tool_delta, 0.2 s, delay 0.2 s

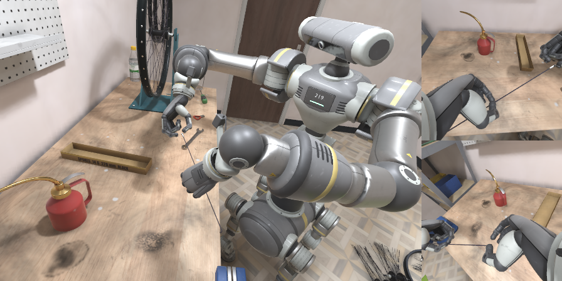R -37 326 516, 49 63 -60, -87 42 -27, 5, tips 15 27 90, 15 52 92, 6 36 62, -8 33 55, -18 33 50. L 23 368 398, 20 75 64, 86 -44 25, 0, tips 14 -33 90, 16 -43 91, 6 -37 57, -8 -34 51, -18 -34 47. Camera 1413, 7 54 84, 99 -13 0

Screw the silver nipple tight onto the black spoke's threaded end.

R501500500493521479499t500500501i500500499m500500500r500500500l501500499 L500500500t500498499i500503498m500500500r500500500l500500500
